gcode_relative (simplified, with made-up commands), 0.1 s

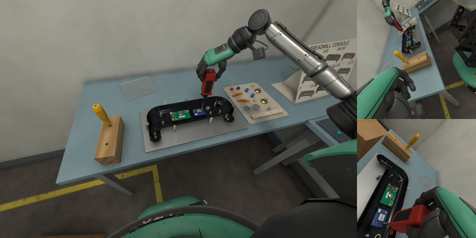R 524 -265 207, 16 -5 -99, 25 97 -1, 36, tips 15 21 124, 21 71 125, 4 72 125, -12 70 122, -28 68 109. L 341 460 222, -1 0 -100, -26 97 0, 16, tips 17 -25 107, 17 -68 108, 6 -43 74, -10 -41 66, -21 -39 59. Base. Head -15 47. Camera 116 -20 516, 59 -18 -79, -25 -97 2

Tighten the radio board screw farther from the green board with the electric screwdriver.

T1 G91 G1 X-0.9 Y-0.1 Z-0.9 A0.0 B0.0 C0.0 S20.8
T2 G91 G1 X0.0 Y0.0 Z0.0 A0.0 B0.0 C0.0 S15.3
